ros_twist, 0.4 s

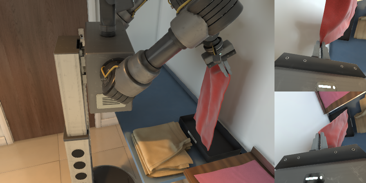R 504 -200 499, 59 -10 -80, -80 11 -60, 4. L 532 -2 498, 59 -10 -80, -80 11 -60, 6. Base. Camera -15 -912 924, 18 81 -56, 98 -18 5

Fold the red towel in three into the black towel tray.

right_twist: {linear: {x: 0.037, y: 0.011, z: -0.017}, angular: {x: 0.04, y: 0.09, z: 0.39}}
right_gripper: {position: 0.000}
left_twist: {linear: {x: -0.042, y: 0.026, z: -0.017}, angular: {x: 0.00, y: 0.09, z: 0.37}}
left_gripper: {position: 0.007}
cmd_vel: {linear: {x: 0.000, y: 0.000}, angular: {z: 0.000}}
